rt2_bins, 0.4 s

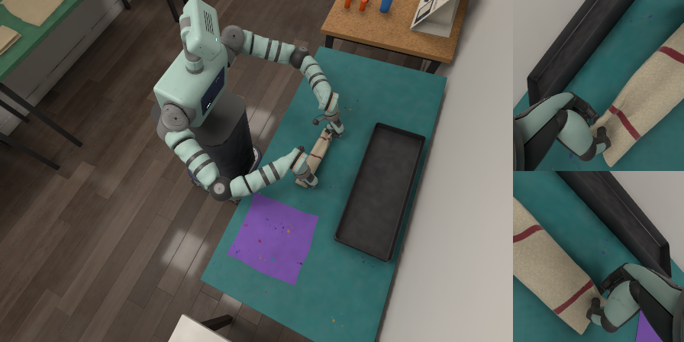R 621 -143 16, -28 1 -96, 96 -5 -28, 0, tips 14 30 90, 16 43 91, 6 38 52. L 630 119 15, -28 1 -96, -96 5 28, 0, tips 15 -30 91, 16 -42 91, 6 -38 53. Base. Camera 732 -574 1117, -27 33 -91, 89 45 -10

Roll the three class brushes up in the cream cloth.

0 131 128 124 128 128 128 254 128 128 128 128 128 128 128 128 128 131 128 124 128 128 128 255 128 128 128 128 128 128 128 128 128 128 128 128
